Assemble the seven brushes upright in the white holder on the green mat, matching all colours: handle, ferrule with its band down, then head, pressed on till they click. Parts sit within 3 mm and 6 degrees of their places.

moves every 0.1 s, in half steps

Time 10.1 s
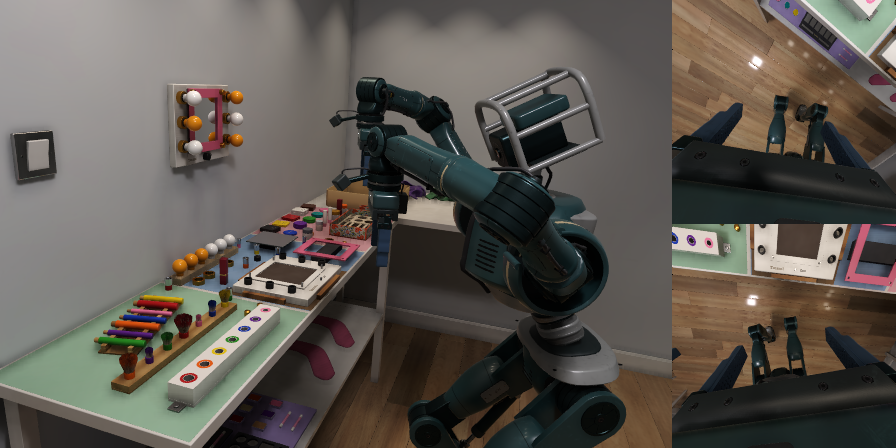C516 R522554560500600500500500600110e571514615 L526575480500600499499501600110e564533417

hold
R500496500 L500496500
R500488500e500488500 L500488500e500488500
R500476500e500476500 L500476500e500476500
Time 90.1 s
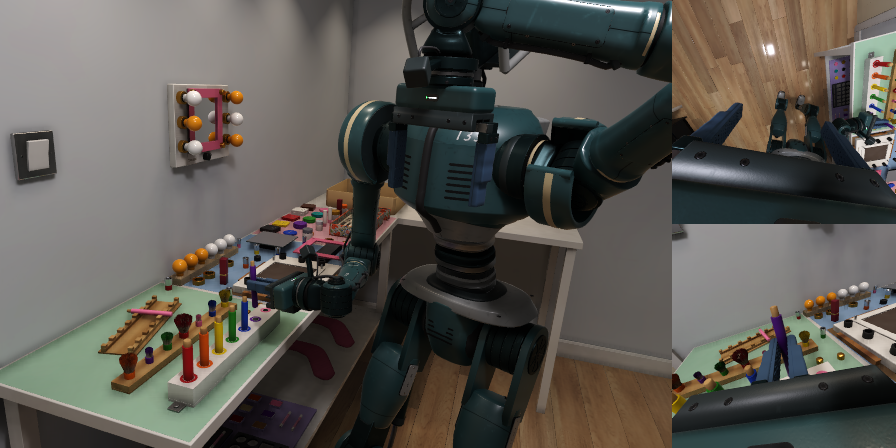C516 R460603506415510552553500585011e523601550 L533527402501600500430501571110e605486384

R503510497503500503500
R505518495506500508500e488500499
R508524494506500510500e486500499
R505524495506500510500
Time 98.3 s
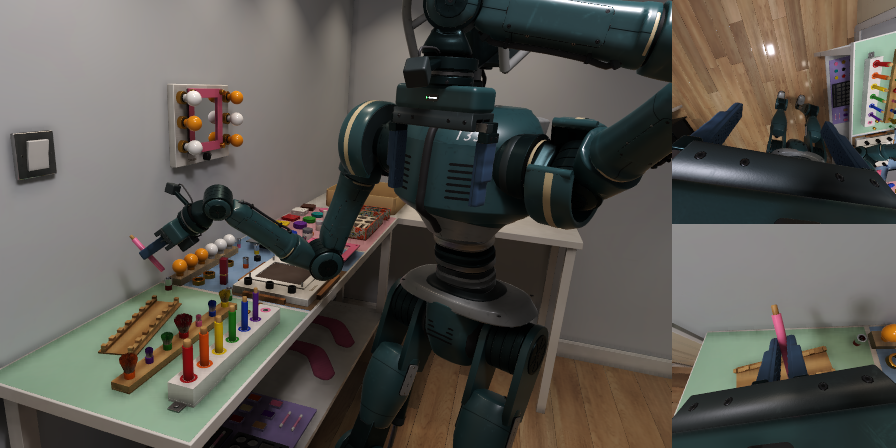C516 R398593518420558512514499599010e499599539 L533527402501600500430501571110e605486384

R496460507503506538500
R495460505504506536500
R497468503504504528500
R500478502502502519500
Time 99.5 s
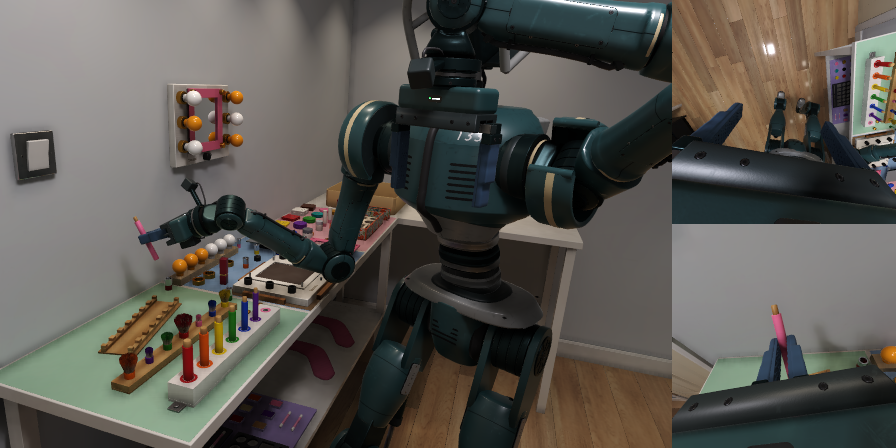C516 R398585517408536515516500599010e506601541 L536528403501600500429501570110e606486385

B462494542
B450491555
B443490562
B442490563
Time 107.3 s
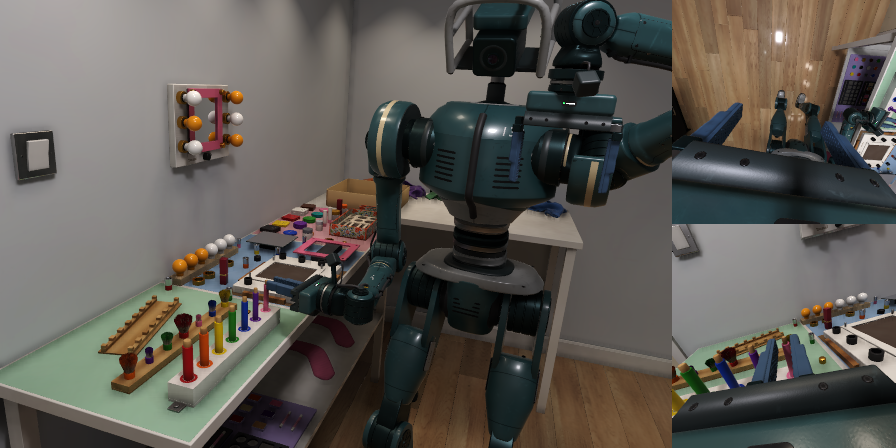C516 R470606515411498545545500589018e541602561 L584527430501600500412501547110e657486433

R491430504484500465500e506502483
R479442511483502467500
R454458528481508469500
R430478545480514473500e482504455
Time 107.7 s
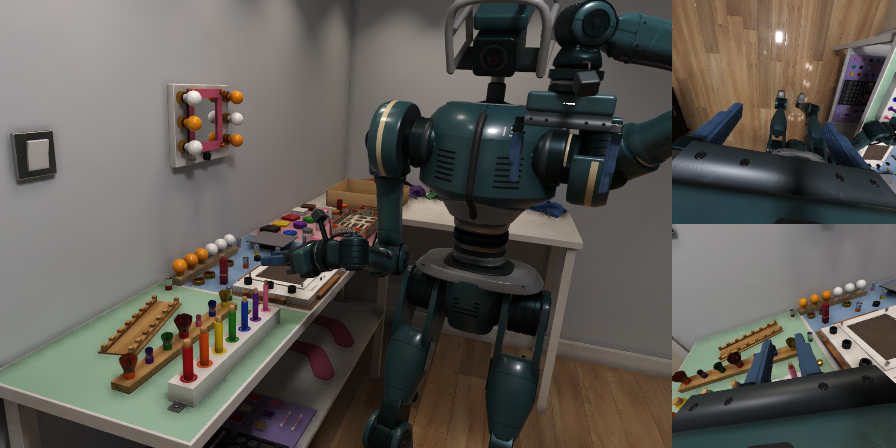C516 R467592516414525545546500589030e541603556 L584527430501600500412501547110e657486433

R412492557479518474500
R408500558481518475500e457502448
R405504560481516475500e440498449
R405506560482516473500e423494453
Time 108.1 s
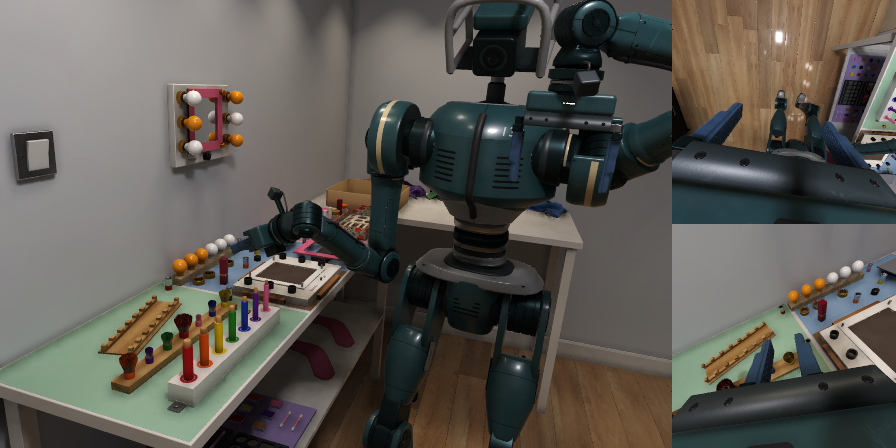C516 R447591530429550550558503581030e533603546 L584527430501600500412501547110e657486433

R405508560482518473500e413486452
R408508556482520473500e415476436
R415512554480520473500e412470440
R420516551480518473500
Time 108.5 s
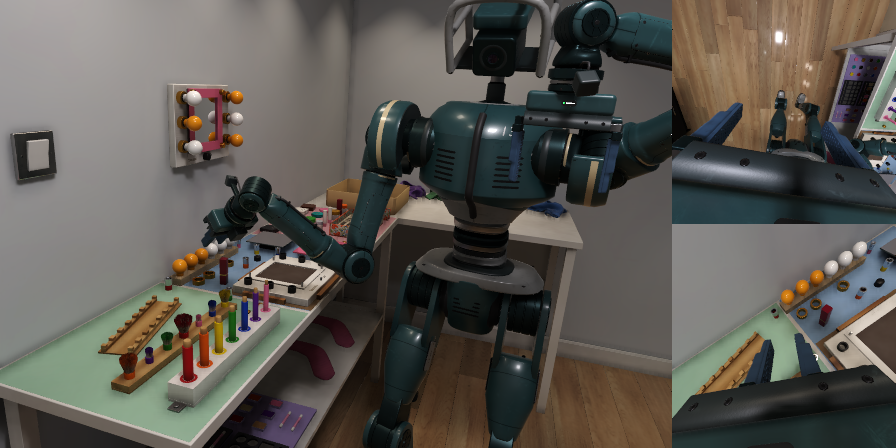C516 R428592542448569550569501572030e515599534 L584527430501600500412501547110e657486433

R416522552479516476500
R411528553478514480500
R409538554476514480500
R416546550476516480500
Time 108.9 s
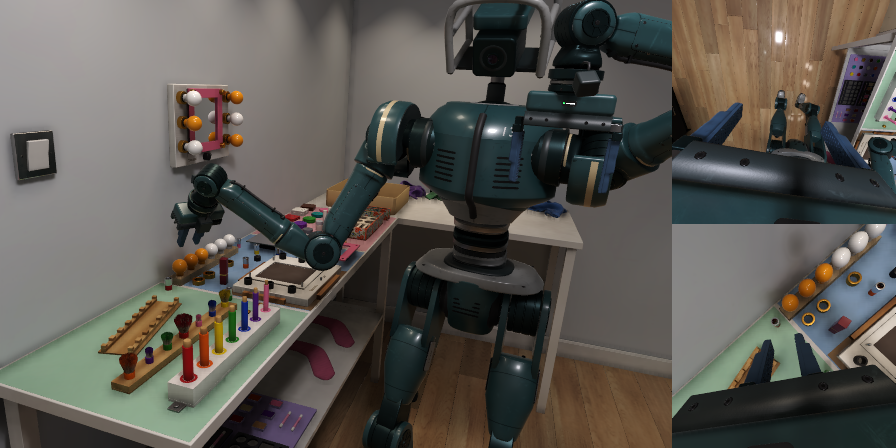C516 R411598553465584541577500564030e495590532 L584527430501600500412501547110e657486433

R426552542474516479500
R441552533476512480500
R462548522479508485500
R479540511486504488500
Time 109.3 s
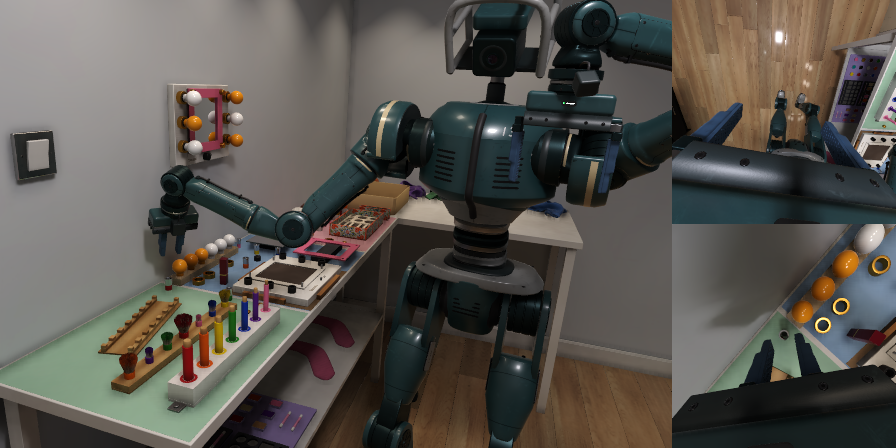C516 R398608560481594528582500557030e480579535 L584527430501600500412501547110e657486433

R491524504493500494500
hold
hold
hold
hold
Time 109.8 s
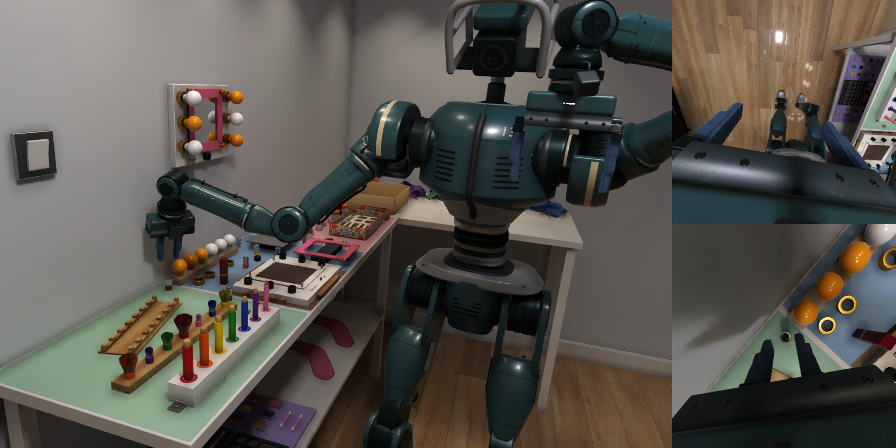C516 R397611561483595525582500557030e479578536 L584527430501600500412501547110e657486433

R500512500
R500524500
R500536500500502500500
R498540500
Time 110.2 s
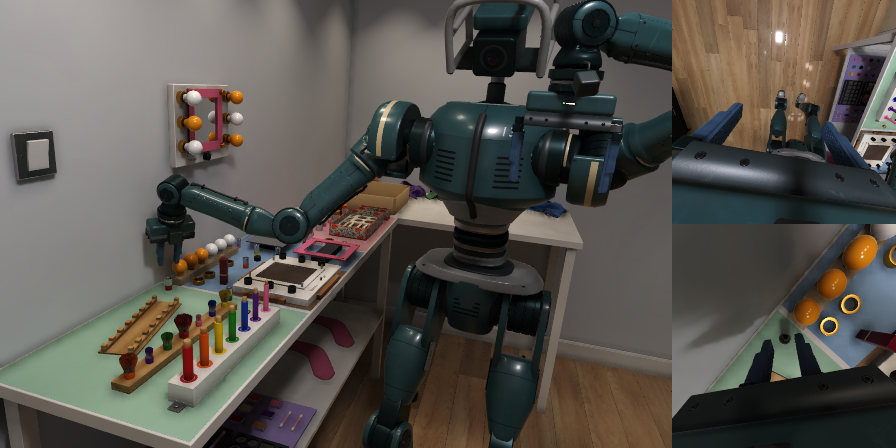C516 R397616561483595525582500557030e479579537 L584527430501600500412501547110e657486433

R498538500
R498528500
R500516500
hold
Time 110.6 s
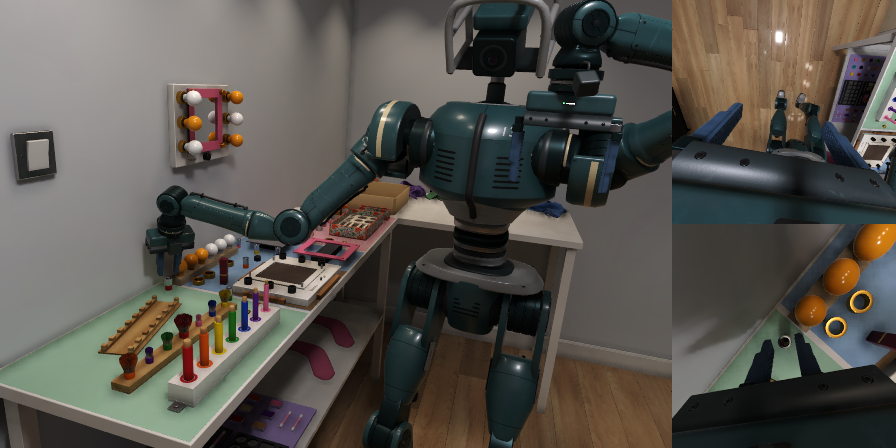C516 R397622561483595526583500556030e480580537 L584527430501600500412501547110e657486433

hold
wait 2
R500512500
R500524498
R500530498
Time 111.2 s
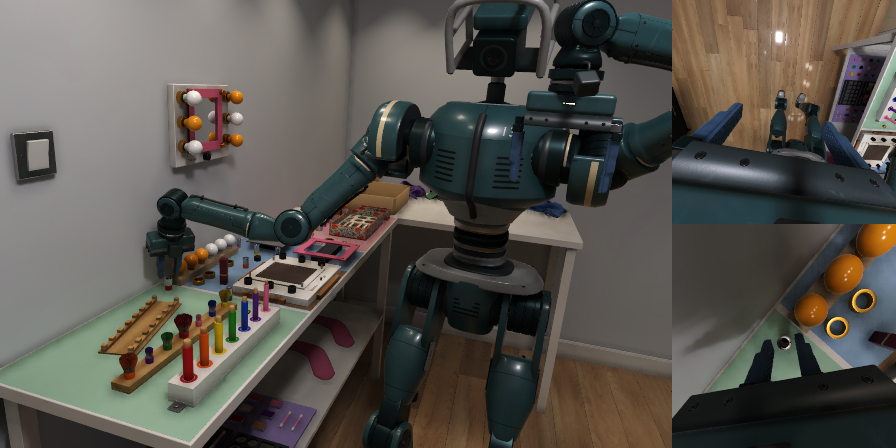C516 R397623561483595525583500556030e480580537 L584527430501600500412501547110e657486433

R500528500500500502500
R500520500
R500510500
R500502500
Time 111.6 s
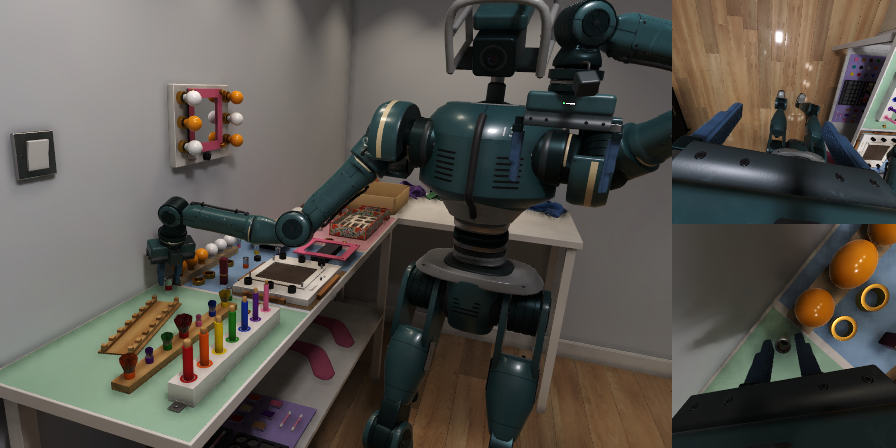C516 R397628561482595525583500556030e481581538 L584527430501600500412501547110e657486433

hold
R500500500500500500470
hold
hold
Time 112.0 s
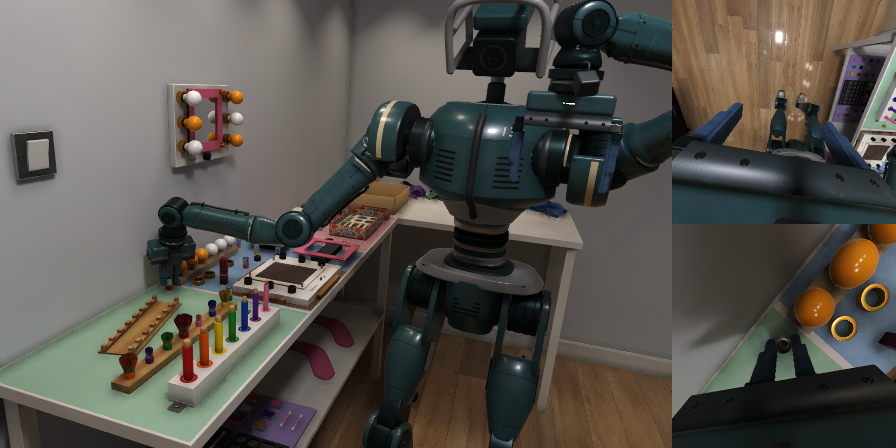C516 R397629561482595525583500556022e481581538 L584527430501600500412501547110e657486433

hold
hold
hold
R500482500
R500458500
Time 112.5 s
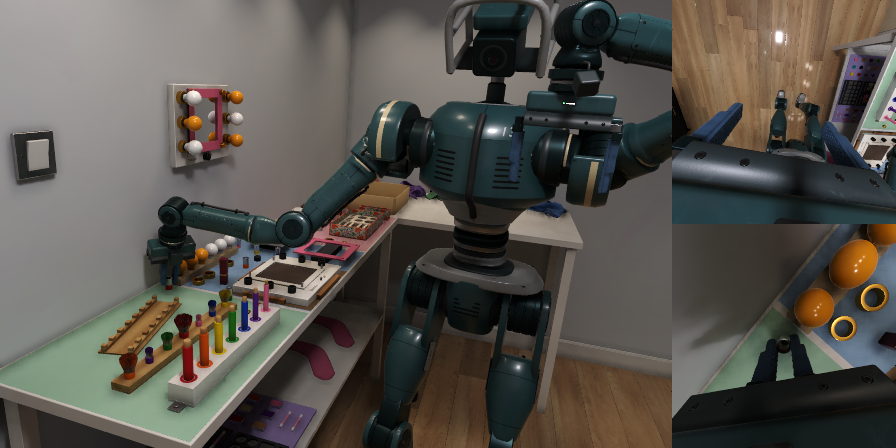C516 R397627561482595525583500556019e481581538 L584527430501600500412501547110e657486433

R500430500501500502500
R502408499505498503500
R510400486509498506500
R516404467513496507500
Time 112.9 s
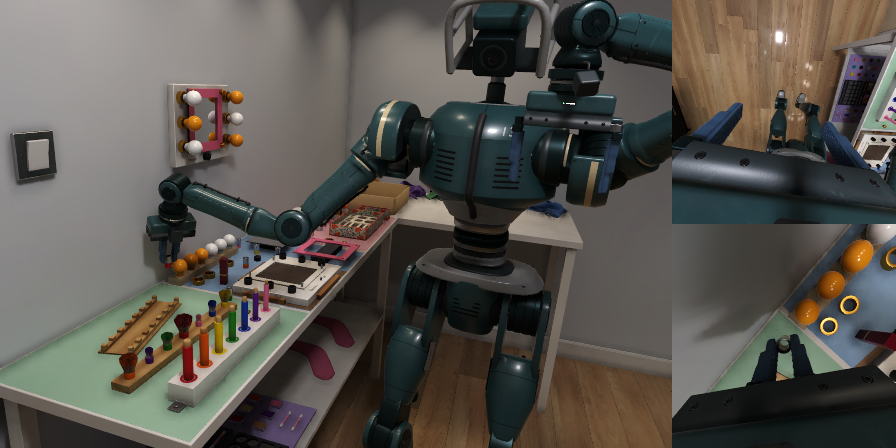C516 R398610560479594528582501557019e481580535 L584527430501600500412501547110e657486433

R528428437512490509500
R536456412510486509500
R541474399508484508500
R543480399508484508500
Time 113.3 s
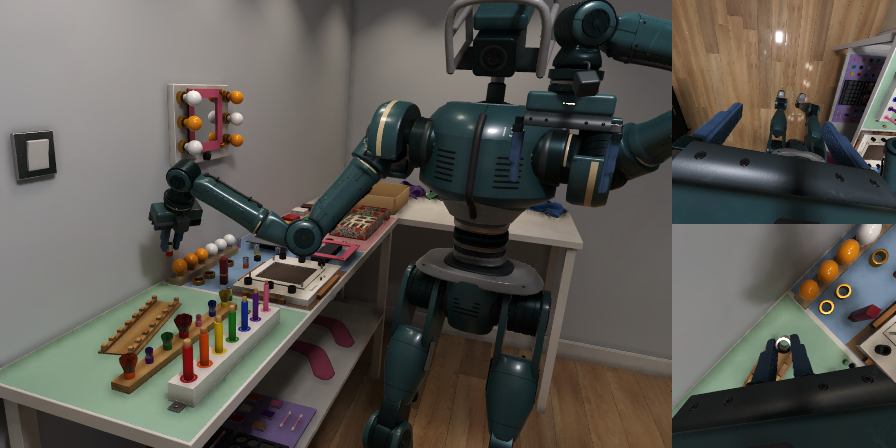C516 R404599543471590533577501564019e488583526 L584527430501600500412501547110e657486433

R543482397508484510500
R543482397508484510500e545514468
R543480397508484508500
R543480399508484508500
